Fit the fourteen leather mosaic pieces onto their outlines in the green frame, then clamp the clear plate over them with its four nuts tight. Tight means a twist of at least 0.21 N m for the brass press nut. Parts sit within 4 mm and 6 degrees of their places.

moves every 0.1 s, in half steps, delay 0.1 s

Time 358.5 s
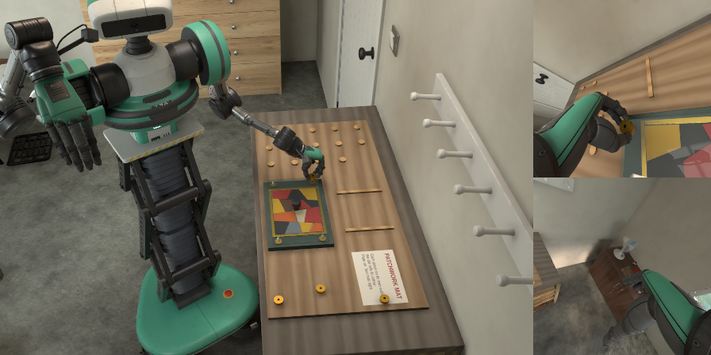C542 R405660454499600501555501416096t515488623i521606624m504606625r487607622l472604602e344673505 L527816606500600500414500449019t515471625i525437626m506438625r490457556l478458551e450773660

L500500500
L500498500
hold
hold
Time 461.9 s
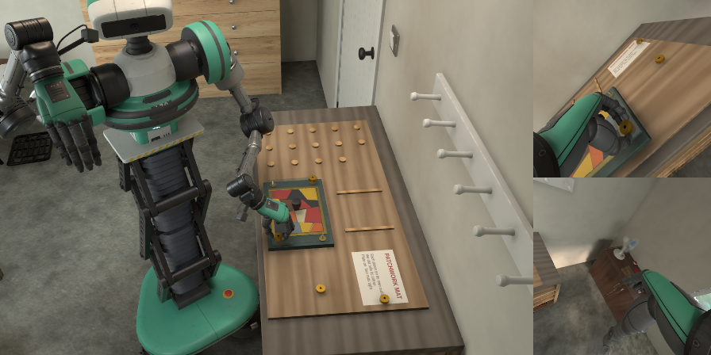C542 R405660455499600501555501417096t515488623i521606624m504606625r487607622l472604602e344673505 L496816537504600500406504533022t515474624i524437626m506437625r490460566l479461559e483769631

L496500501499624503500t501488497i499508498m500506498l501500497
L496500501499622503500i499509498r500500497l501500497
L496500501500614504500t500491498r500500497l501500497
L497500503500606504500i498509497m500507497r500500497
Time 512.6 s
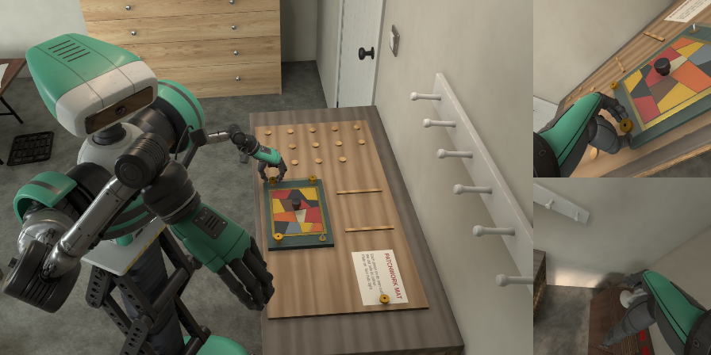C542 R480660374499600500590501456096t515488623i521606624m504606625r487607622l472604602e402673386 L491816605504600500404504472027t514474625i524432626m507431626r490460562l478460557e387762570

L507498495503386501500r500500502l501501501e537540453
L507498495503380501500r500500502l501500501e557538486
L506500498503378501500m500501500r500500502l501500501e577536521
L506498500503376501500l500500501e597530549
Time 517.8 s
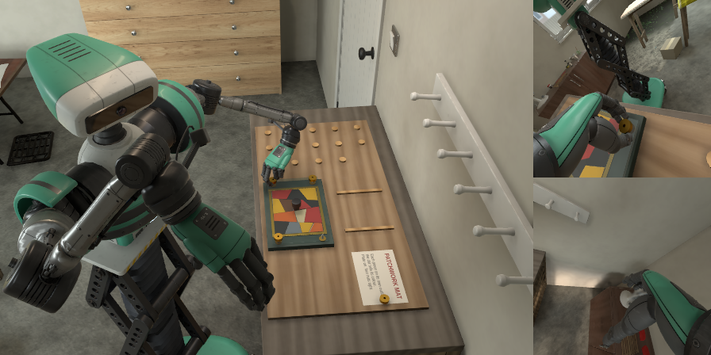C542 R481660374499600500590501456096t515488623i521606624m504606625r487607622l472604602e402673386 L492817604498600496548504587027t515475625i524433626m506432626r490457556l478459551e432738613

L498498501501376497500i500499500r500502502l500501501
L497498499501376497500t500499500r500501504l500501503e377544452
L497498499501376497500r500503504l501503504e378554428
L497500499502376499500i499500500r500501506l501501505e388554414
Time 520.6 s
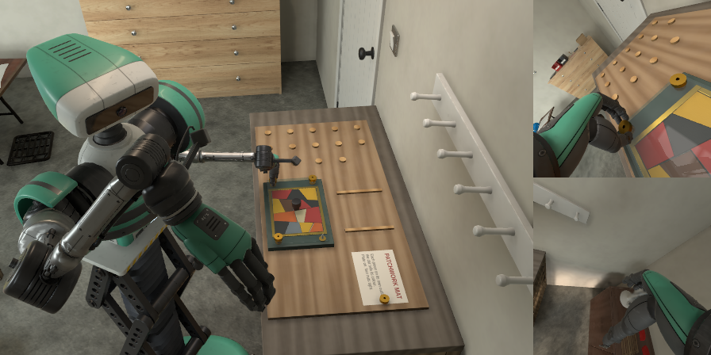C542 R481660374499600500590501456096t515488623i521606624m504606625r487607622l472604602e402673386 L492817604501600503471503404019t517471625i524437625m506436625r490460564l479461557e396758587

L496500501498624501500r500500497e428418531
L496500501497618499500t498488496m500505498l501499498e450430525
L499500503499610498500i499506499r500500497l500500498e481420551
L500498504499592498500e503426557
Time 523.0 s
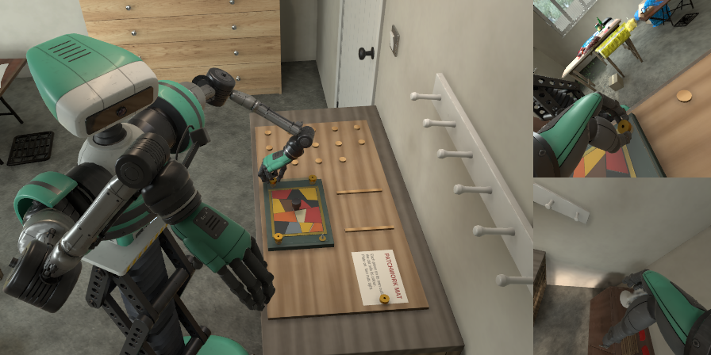C542 R481660374499600500590501456096t515488623i521606624m504606625r487607622l472604602e402673386 L493817605496600500599504490019t514470624i523437625m506435625r490457555l478458551e451726613

hold
L499498498500490500500t499492498i500503499m500505499
L499498498500476500500t500497499i500501499m500502499
L500498500499438498500t500501500i500499500m500499500
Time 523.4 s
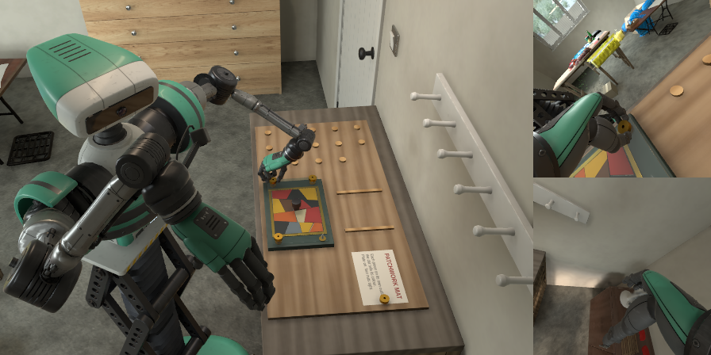C542 R481660374499600500590501456096t515488623i521606624m504606625r487607622l472604602e402673386 L492817605496600500600504495020t514471624i524437625m506435626r490457555l478458551e451727613

L500498500501400497500i500498500
L500500500502380499500t500502500i500498500m500499500e452538498
L500500500500376500500t500502500i499498500m500499500
L498500501500376500500t501502500
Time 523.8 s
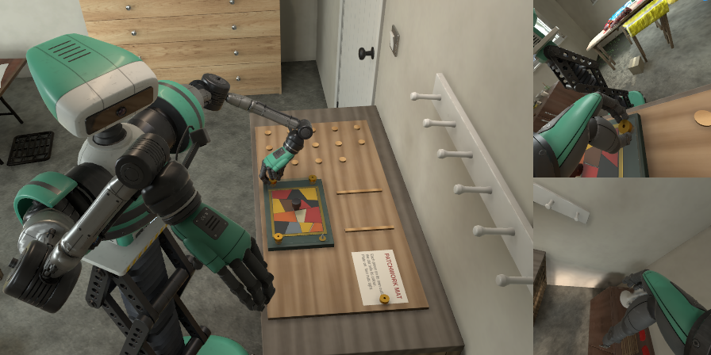C542 R481660374499600500590501456096t515488623i521606624m504606625r487607622l472604602e402673386 L493816604497600498581504558024t514473624i524434625m506433626r490457555l478458551e441734613

L496502501502376499500e405534495
L498500501502376499500
L498498501502376499500e380540470
L497498499501376497500e375548451
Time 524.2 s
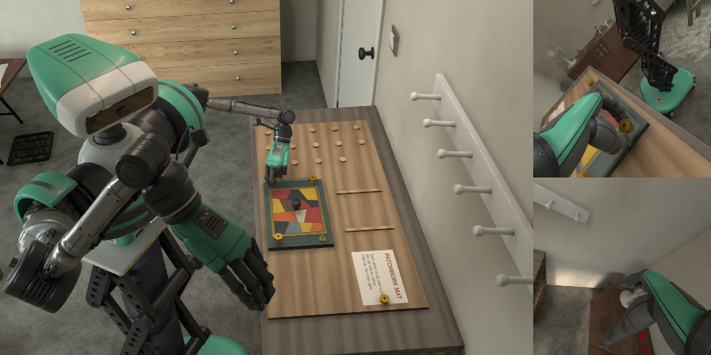C542 R481660374499600500590501456096t515488623i521606624m504606625r487607622l472604602e402673386 L492817605500600496495504600027t515474624i523433626m506432626r490457555l478458551e420742610

L497500499501376497500e377554431
L497500499502376499500e387550416
L499500498502376499500
L501500497502376499500i500501500
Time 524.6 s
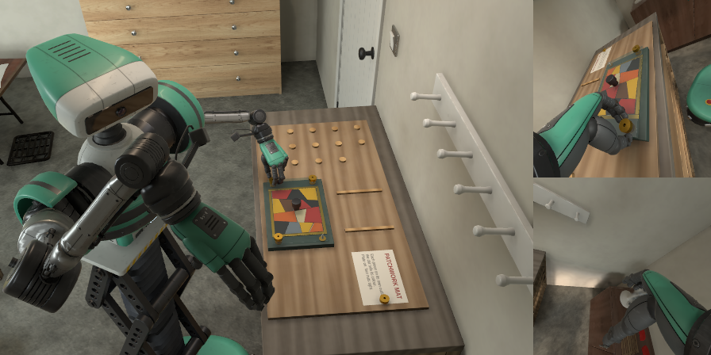C542 R480660374499600500590501456096t515488623i521606624m504606625r487607622l472604602e402673386 L492817605502600497419503559027t515474624i523432626m506432626r490457555l478458551e397751595

L500500496502376499500e432536400
L502500495501384497500i500502500
L502500495503392497500i500502499e485558381
L502500495502394499500i500502499e504548402
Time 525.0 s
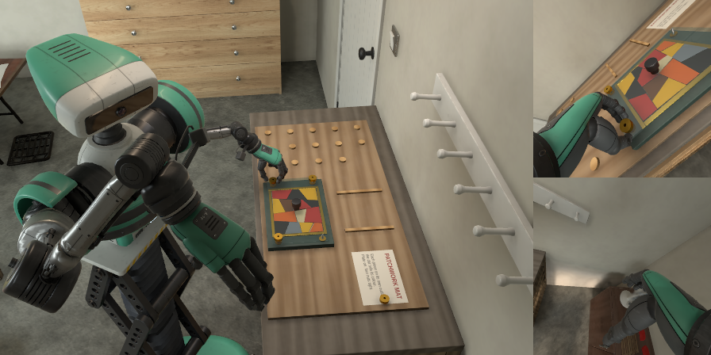C542 R480660374499600500590501456096t515488623i521606624m504606625r487607622l472604602e402673386 L491817605504600500402504480027t515474624i523433626m506432626r490457555l478458551e387760574

L502500495503390501500i500502499e522542426
L505500496503386501500e540540454
L505500496503380501500e558538488
L505500496503376501500e579534524
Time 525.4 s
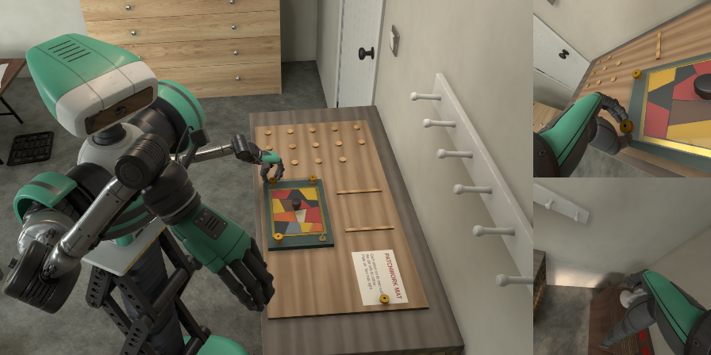C542 R481660374499600500590501456096t515488623i521606624m504606625r487607622l472604602e402673386 L492817604503600502438503422026t515474624i524434625m506432626r490457555l478458551e393768563

L504500499503374501500e598530551
L503498501503396501500i500500501e594520553
L503496501503444503500
L502496499501482504500i500498500r500501502l500501502
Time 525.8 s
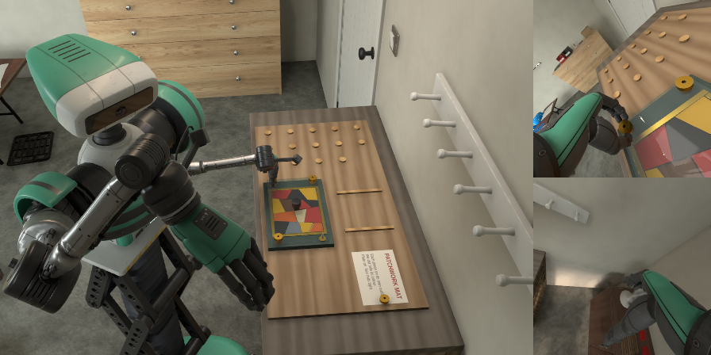C542 R481660374499600500590501456096t515488623i521606624m504606625r487607622l472604602e402673386 L492817604501600504513504401027t515474624i524434626m506432626r490457555l478458551e409772571

Lr500502502l501502502
Lr500501502
L500500500r500500504l501502503
Lr500501503l500501505
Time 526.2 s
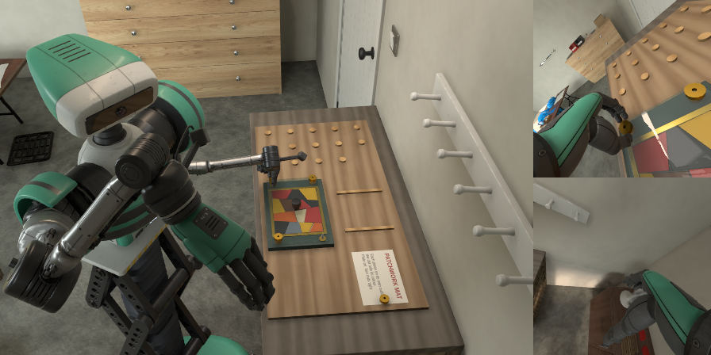C542 R480660374499600500590501456096t515488623i521606624m504606625r487607622l472604602e402673386 L492817604500600504514504401027t515474624i524432625m506432626r490459559l479460553e410772571

L501502502r500500502
Lr500500505l500500503
hold
Ll501500502
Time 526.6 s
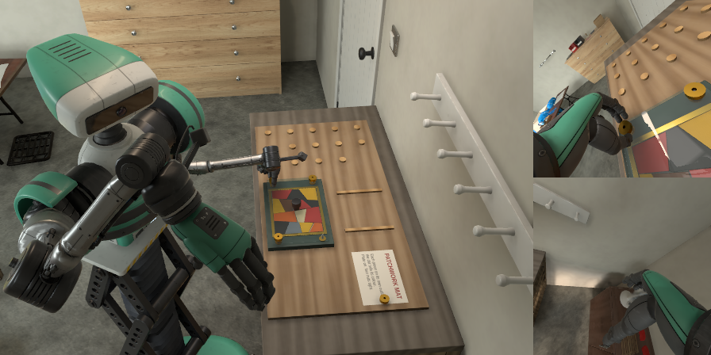C542 R481660374499600500590501456096t515488623i521606624m504606625r487607622l472604602e402673386 L492817604500600504514504401027t515474624i524432625m506432626r490459564l478461558e410772571

hold
Lt500498500i500501500m500503499r500500501
L500500500500502500500t500495500i500504500m500506499e497494514
L500500500500506500500e493488525
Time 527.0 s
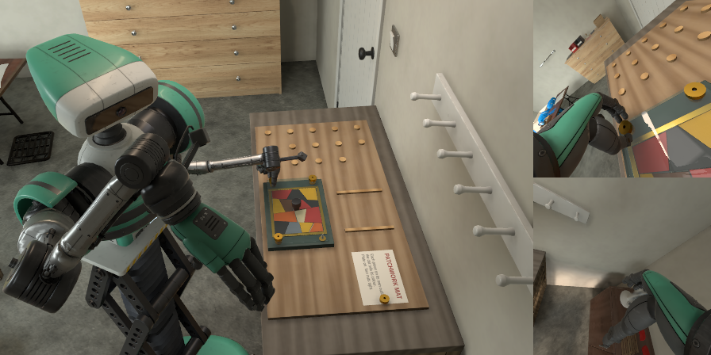C542 R481660374499600500590501456096t515488623i521606624m504606625r487607622l472604602e402673386 L492817604500600504513504401024t515473624i524434625m506435625r490459566l479461559e409772572

L500500500500516500500t500501500i500504500m500502500e483480537
L500500500500528500500i500504500m500499500e472468548
L498500501498562501500i500505500
L497500499498598501500t500495499i500500499m500502499e416414575
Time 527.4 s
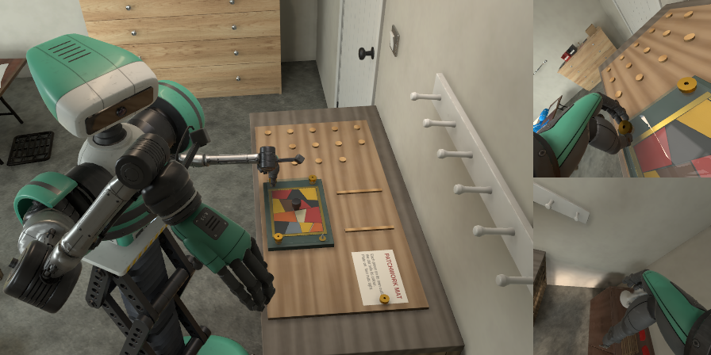C542 R481660374499600500590501456096t515488623i521606624m504606625r487607622l472604602e402673386 L492817604500600504490504401023t515475625i524438626m506435625r490459566l479461559e403765581

L497500499498620501500t501491498i499501499m500504499r500500499l500500499
L497500497498624501500t501486497i499504498m500506498r500500497l500500497e421408545
L497498499497622499500t501487497i499508498m500506498l501500497e438430518
L497498499497616499500t500489497i499509498r500500497e465428531
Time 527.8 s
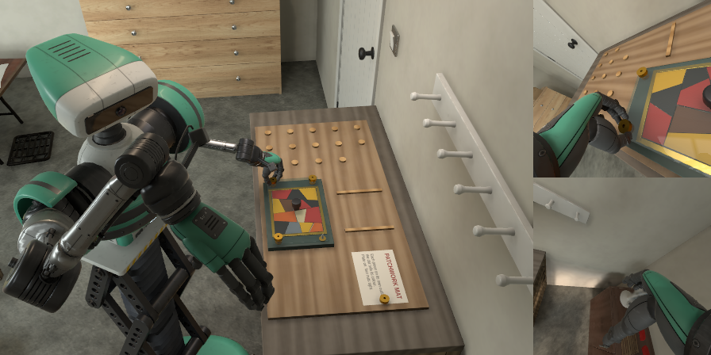C542 R480660374499600500590501456096t515488623i521606624m504606625r487607622l472604602e402673386 L492817604502600502413503450020t516470624i524435625m506436625r490459563l479461557e388747592

L498498501499602498500r500500497l501499498e495420558
L500498500499582498500l501499498
L501498502497570499500i498509497r500500497l500500498
L499498503497568499500l500500498
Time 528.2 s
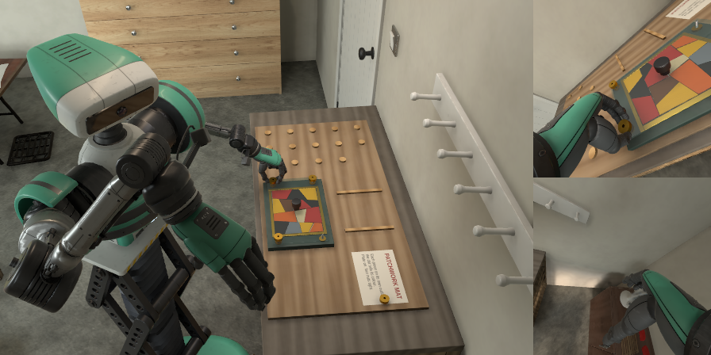C542 R481660374499600500590501456096t515488623i521606624m504606625r487607622l472604602e403673387 L492817604503600499400503506020t515471624i524436625m506436625r490459560l479460554e389736601

L499498503500572500500r500499497l500500498e523510510
L499498503500576500500e528538495
L501496502497582499500r500499498l500499499e538564483
L501498504497596499500e564578483
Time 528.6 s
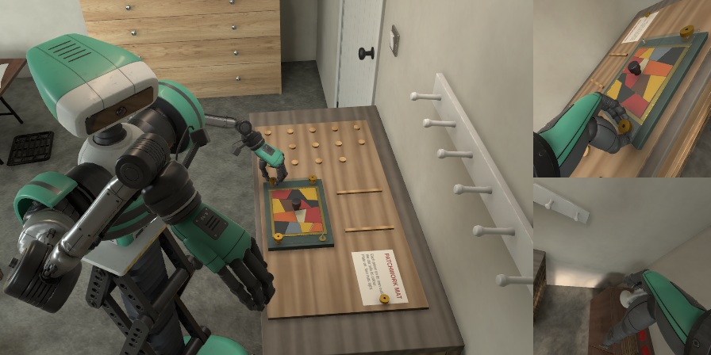C542 R481660374499600500590501456096t515488623i521606624m504606625r487607622l472604602e402673386 L492817605503600498414503551020t515471624i524436625m506437625r490459557l479460552e395742601

L501498502498612501500e592552508
L501498502500622500500r499499499l500499499
L501498502501626502500
L501496504499626503500t500490498i499507498m500505498
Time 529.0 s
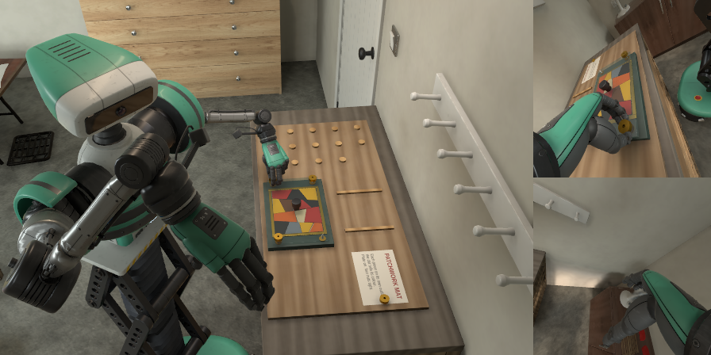C542 R481660374499600500590501456096t515488623i521606624m504606625r487607622l472604602e402673386 L492817604501600496491504600020t515471624i524436625m506437625r490458556l478459551e415747606

L501496502499624503500t500489497i499508498r500499499e617458539
L501496502501624502500
L501498502500624500500m500506498
L503498501500624500500e586458511
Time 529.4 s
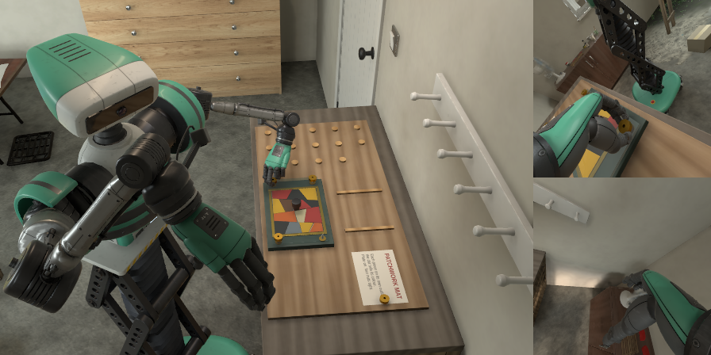C542 R481660374499600500590501456096t515488623i521606624m504606625r487607622l472604602e402673386 L492817604498600496563504578020t515471624i524436625m506436625r490457556l478458551e437739611

L501496502501624502500
L501496502501624502500e566438510
L501498502501618502500
L501498502500580500500e535456506
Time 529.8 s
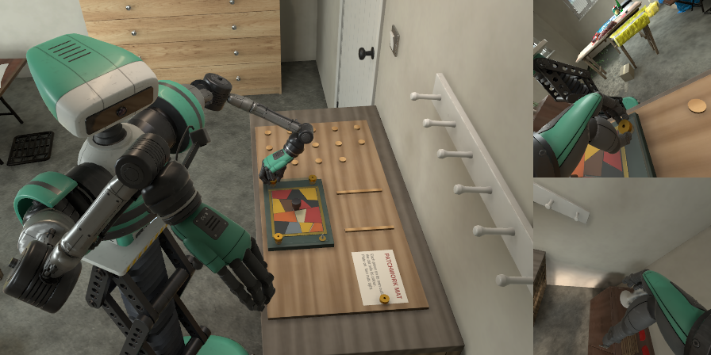C542 R481660374499600500590501456096t515488623i521606624m504606625r487607622l472604602e402673386 L492817604496600500600504494020t514471624i524437625m506436625r490457556l478458551e450728613

L501498502500534500500
hold
hold
L500498500502490499500t501491498i499506498m500505498
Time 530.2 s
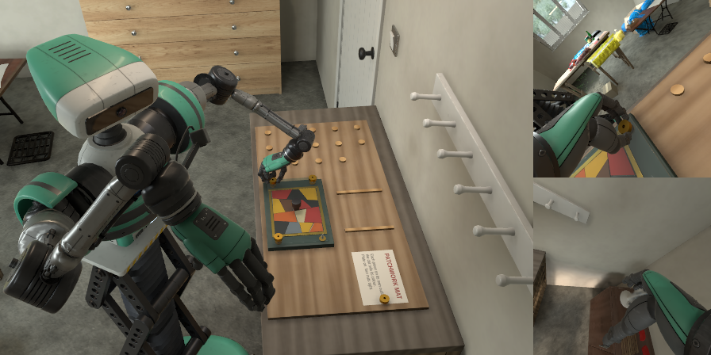C542 R481660374499600500590501456096t515488623i521606624m504606625r487607622l472604602e403673387 L492817604496600500599504487020t514471624i524437625m506436625r490457556l478458551e452726613

L500498500502476499500t501497499i500502499m500502499
L500498500502442499500t501500500i500499500m500499500
L501498502501408497500t501501500i500498500m500499500
L500500500501390497500t501501500i500498500m500498500
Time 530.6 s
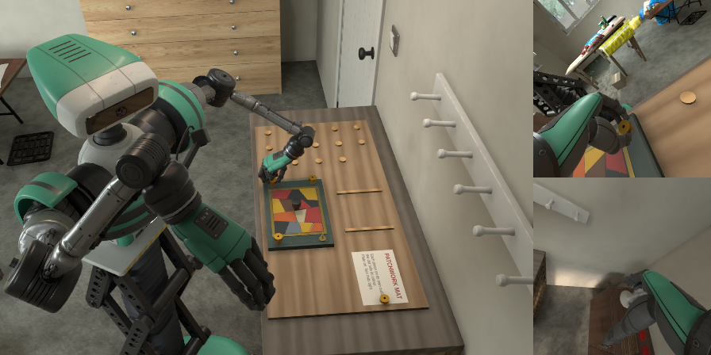C542 R481660374499600500590501456096t515488623i521606624m504606625r487607622l472604602e403673387 L492817604496600499597504525023t514473624i524435625m506434626r490457556l478458551e448730613

L498502501500386500500t500502500i500498500m500498500e445536498
L498502501500386500500
L498500501502388499500t500501500
L497500499502388499500i500498500r500501502l500501501
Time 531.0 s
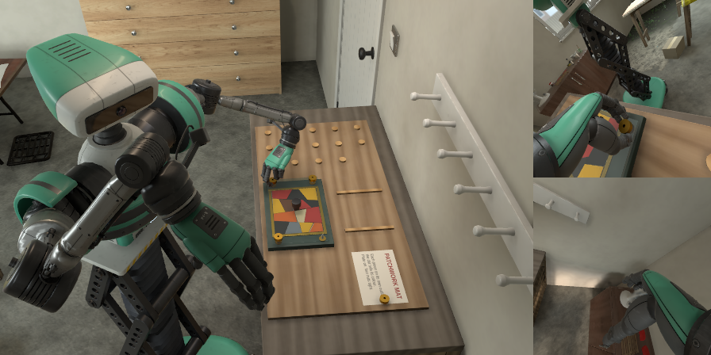C542 R481660374499600500590501456096t515488623i521606624m504606625r487607622l472604602e402673386 L492817604498600496548504588026t514474624i525433625m506433626r490457556l478458551e435737613

L497500499502388499500t501500500i499499500r500503503l501503503e400526486
L498500501501388497500r500501505l501502505e391534470
L498498501501388497500r500501503e386542453
L497498499501388497500r500500502l500500502e387550433
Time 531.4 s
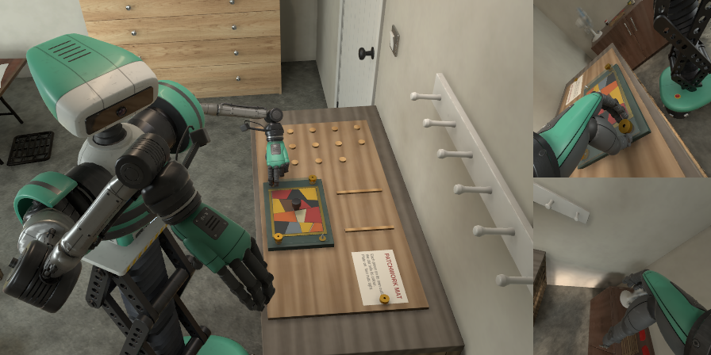C542 R481660374499600500590501456096t515488623i521606624m504606625r487607622l472604602e402673386 L492817605501600496470504595027t515474624i524432625m506433626r490459561l479461555e413744607

L499500496502386499500r500500502l500499503e395548421
L500500496502386499500r500500502
L501500497502388499500r500500502l500500502
L500500496502388499500r500500502l500500501
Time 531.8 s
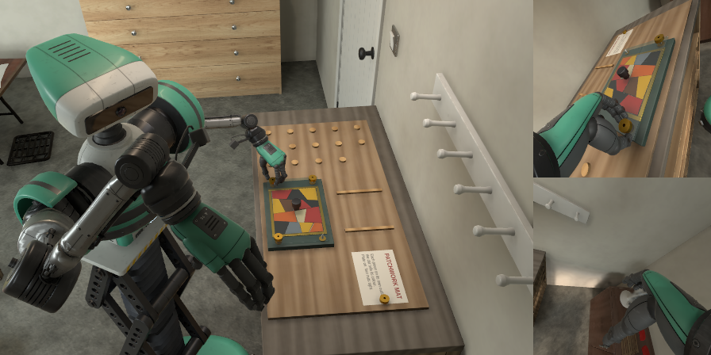C542 R481660374499600500590501456096t515488623i521606624m504606625r487607622l472604602e402673386 L492817605502600498410503544027t515474624i524432625m506432626r490459563l478460558e393752592

L500500496501388497500r500500502
L502498495503390497500r500500502l501500501
L505498496504396499500e502566381
L505498496502430499500r500501501e511540425
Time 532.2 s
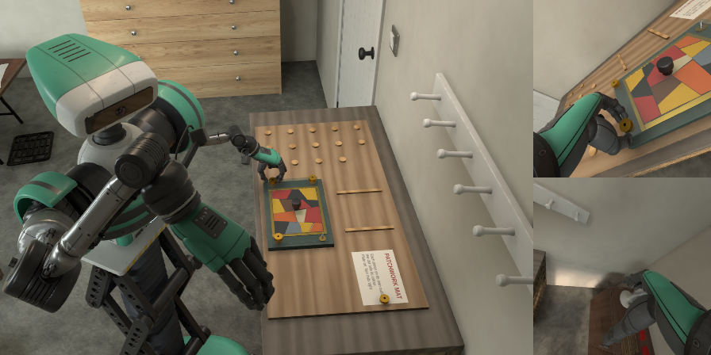C542 R480660374499600500590501456096t515488623i521606624m504606625r487607622l472604602e402673386 L491817604504600501408504461027t515474624i524432625m506432626r490459565l479461559e387761571

L503498497502470499500
L504500499
hold
Lt500499501i500502500m500503500
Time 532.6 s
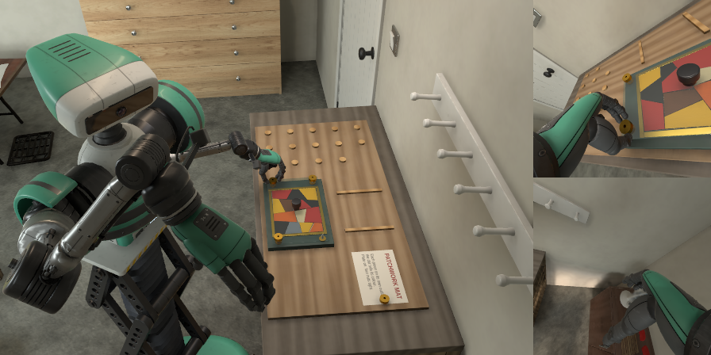C542 R481660374499600500590501456096t515488623i521606624m504606625r487607622l472604602e402673386 L492817604504600501410504456027t515474624i524432625m506432626r490460566l479461559e388763567

L500500500500502500500t500496501i500505500m500506500e497494514
L501500497500506500500t500495500i500505500m500506500e493488526
L501500497501516502500t500498500i500505500m500506500e491480538
L500500500501528502500t501494498i500502499m500502498
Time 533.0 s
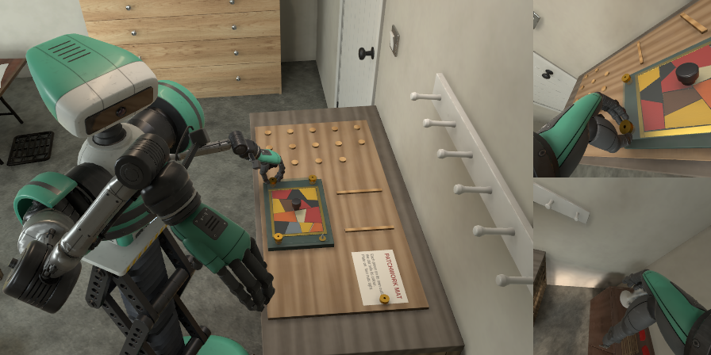C542 R481660374499600500590501456096t515488623i521606624m504606625r487607622l472604602e403673386 L492817604503600502407504463022t514474625i524437626m506437627r490460566l479461559e387761571

L500500500498552501500t501489497i499503498m500505497r500499498l500500499
L498500501498576501500t501484495i499504498m500507496r500500497l500500497
L498500501498590501500t500485496i499505499r500500497e520394636
L499502503498594501500r500500497l501500497e541420607
